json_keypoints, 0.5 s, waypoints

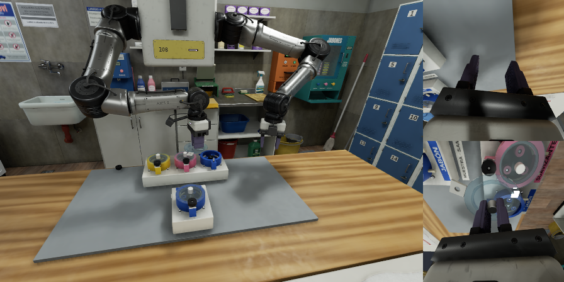R 322 44 177, 0 0 -100, -98 -21 0, 14. L 316 348 150, 0 0 -100, 42 91 0, 50. Base. Camera 1000 -38 504, -89 18 -42, 19 98 2
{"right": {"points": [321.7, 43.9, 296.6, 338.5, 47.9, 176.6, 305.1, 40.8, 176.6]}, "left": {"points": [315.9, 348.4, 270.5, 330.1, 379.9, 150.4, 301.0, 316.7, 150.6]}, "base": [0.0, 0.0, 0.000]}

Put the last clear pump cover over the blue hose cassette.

{"right": {"points": [274.9, 105.2, 285.9, 282.9, 111.4, 166.0, 267.0, 99.3, 165.9]}, "left": {"points": [315.8, 348.2, 270.3, 330.2, 379.6, 150.3, 300.9, 316.5, 150.4]}, "base": [0.0, 0.1, 0.000]}
